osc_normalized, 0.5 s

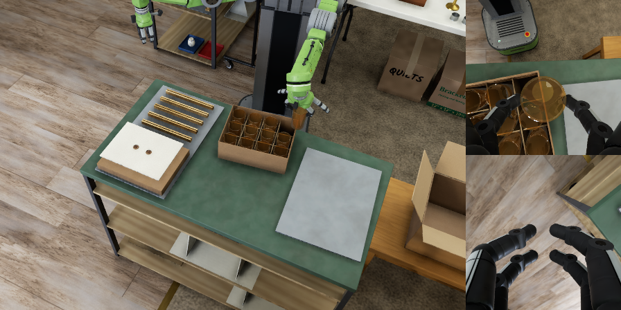R 268 -616 147, 0 0 -100, 81 59 0, 15, tips 19 -15 146, 18 15 147, -18 15 146, -18 -15 147. L 594 145 224, -43 13 -89, 27 96 0, 126, tips 18 98 131, 18 -104 128, -18 -34 148, -18 34 148. Base. Camera 1838 112 1482, -60 -11 -79, -22 97 3

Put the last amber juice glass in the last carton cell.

[0.000, -0.002, -0.001, 0.000, 0.000, 0.000, 0.77, 0.000, 0.000, 0.000, 0.000, 0.000, 0.000, 0.000, 0.000, 0.000, 0.000, 0.000, 0.000, -0.028, -0.101, -0.013, -0.001, 0.001, -0.418, -1.00, 0.000, 0.000, 0.000, 0.000, 0.000, 0.000, 0.000, 0.000, 0.000, 0.000, 0.000, 0.000, 0.000, 0.000, 0.000]
